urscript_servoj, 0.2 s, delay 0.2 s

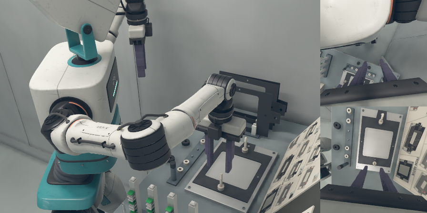R joints 114 41 -107 102 -73 85 -1, 454 -184 103, 1 0 -100, 86 -51 1, 46. L joints 145 38 -90 123 -36 94 -93, 225 120 269, 0 0 -100, 0 100 0, 48. Torso joints 351. Base. Camera 348 -1000 828, -5 84 -53, 100 2 -6
servoj([1.9855, 0.7129, -1.8611, 1.7864, -1.2750, 1.4902, -0.0178]) # right
rq_move(163) # right
servoj([2.5235, 0.6668, -1.5789, 2.1555, -0.6212, 1.6344, -1.6234]) # left
rq_move(159) # left
set_torso([0.351])
set_base([0.000, 0.000, 0.0000])

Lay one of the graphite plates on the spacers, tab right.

servoj([2.0917, 0.7549, -1.7882, 1.8266, -1.1740, 1.6180, 0.0050]) # right
servoj([2.5238, 0.6666, -1.5787, 2.1540, -0.6213, 1.6356, -1.6243]) # left
set_base([0.000, 0.000, -0.0002])
